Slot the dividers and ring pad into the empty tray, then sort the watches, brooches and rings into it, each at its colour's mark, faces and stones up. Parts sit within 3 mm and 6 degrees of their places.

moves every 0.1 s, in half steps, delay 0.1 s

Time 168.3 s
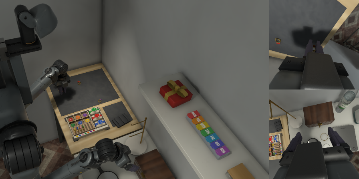C546 R522775403552581528547500412094e423783366 L415828542495600498431495427014e371784467

L563482417502426499500
L571488411507426490500
L576494408510428477500
L580496410513430468500
L581496411511436459500
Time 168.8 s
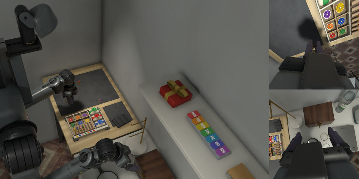C546 R522775403552581527547500412094e423783365 L433824519505600503493503400014e362783463

L582496416511442449500
L581498419511450442500e426482501
L576498425513460438500e440482497
L566498435516474438500e456482471
L556498445518484441500e465482457
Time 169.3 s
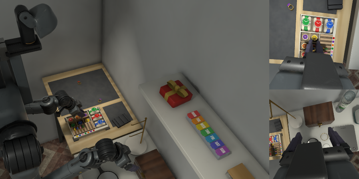C546 R522775403552581528547500412094e423783366 L455823497547585525542503409014e344779462

L543500460520494450500
L529502476521498459500
L519506488517500470500
L511510494512502479500
L505508496506502488500
